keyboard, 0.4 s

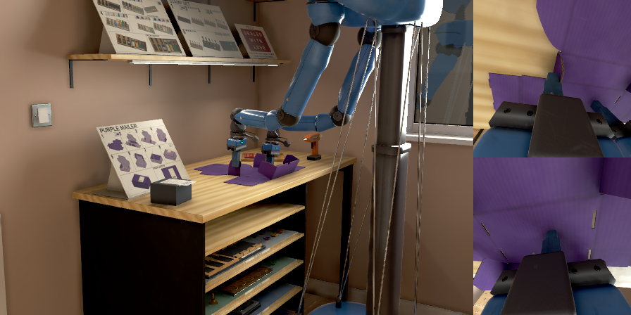R 159 478 2543, -10 99 -14, 51 17 84, 0. L -2 435 2451, -6 99 10, 52 -5 85, 0. Base. Camera 493, 0 16 99, 100 -1 0

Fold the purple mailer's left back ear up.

L> d16 f25 w28 k5 l2
